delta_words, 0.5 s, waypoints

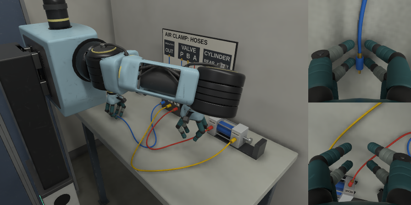R 126 514 671, 0 100 0, -90 0 43, 25, tips 18 -20 131, 19 21 131, -19 21 131, -19 -21 131. L -227 628 1009, 0 100 0, -66 0 -75, 15, tips 19 15 131, 19 -16 131, -19 -16 131, -19 16 131. Base. Camera 645, -1 48 87, 100 3 0

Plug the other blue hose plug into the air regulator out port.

R right 0 tipaway 0 open 1t500498500i500500500m500500500r500500501 L down 3 tipaway 0 close 15t500490500i500509500m500500500r500498500 B500500500
